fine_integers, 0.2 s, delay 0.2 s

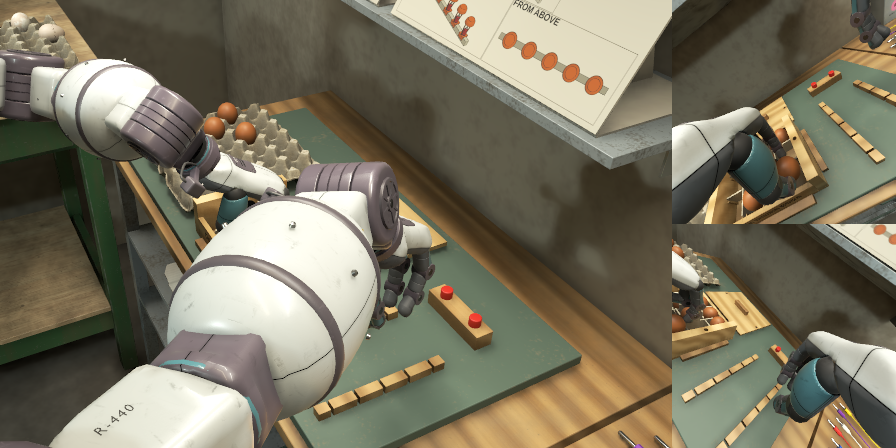R 718 -383 174, 0 0 -100, 96 29 0, 19, tips 21 38 153, 30 78 155, 6 77 155. L 682 -114 108, 0 0 -100, -100 9 0, 20, tips 22 -30 153, 22 -85 154, 9 -55 79. Base. Camera 258 -919 801, 47 66 -58, 83 -56 2
71772,-38274,17399,18646,25228,-29,1910,2127,3824,15341,2976,7800,15496,590,7748,15461,68243,-11362,10781,21211,-23137,32,1967,2158,-3039,15282,2248,-8542,15445,892,-5550,7871,0,0,0

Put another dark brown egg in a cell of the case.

71765,-38256,17422,18646,25228,-29,1946,2127,3827,15343,2979,7793,15497,593,7746,15458,68287,-11385,8529,21207,-23142,37,409,2249,-3932,15111,2425,-7612,15278,895,-5468,7928,7,-8,1
